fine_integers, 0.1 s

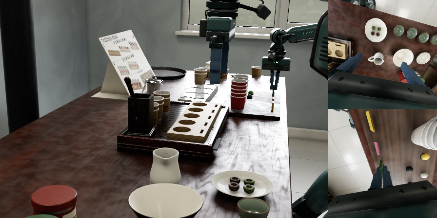R 261 -489 91, 0 0 -100, 100 0 0, 6. L 381 387 301, 0 0 -100, 0 100 0, 110. Base. Camera 264 1299 476, 24 -93 -27, -97 -26 2
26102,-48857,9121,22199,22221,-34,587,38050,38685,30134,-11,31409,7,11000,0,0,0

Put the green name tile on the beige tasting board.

27323,-45375,13170,22201,22245,-54,34,38076,38700,30092,-10,31413,3,11000,-10,-9,1
